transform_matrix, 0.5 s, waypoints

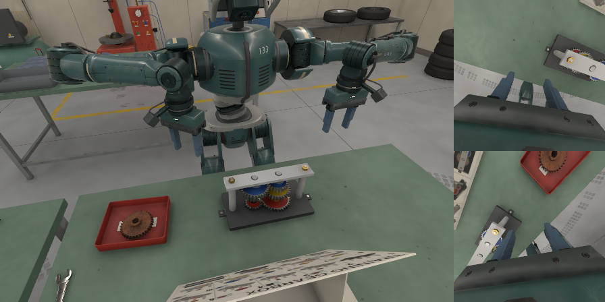R 344 -227 1047, 0 0 -100, -65 -76 -1, 60. L 351 224 1048, 0 -2 -100, 11 -99 2, 60. Base. Camera 873 -216 1443, -77 14 -62, 21 98 -3
right matrix: 0.762 -0.647 0.003 0.344 -0.647 -0.762 0.005 -0.227 0.000 -0.006 -1.000 1.047; gripper: 0.060
left matrix: 0.994 0.105 0.000 0.351 0.105 -0.994 -0.018 0.224 -0.002 0.018 -1.000 1.048; gripper: 0.060
base: 0.000 0.000 0.000

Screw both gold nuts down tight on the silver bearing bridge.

right matrix: 0.763 -0.647 0.000 0.343 -0.647 -0.763 0.000 -0.231 0.000 0.000 -1.000 1.047
left matrix: 0.994 0.106 -0.004 0.350 0.106 -0.994 -0.014 0.229 -0.005 0.014 -1.000 1.049
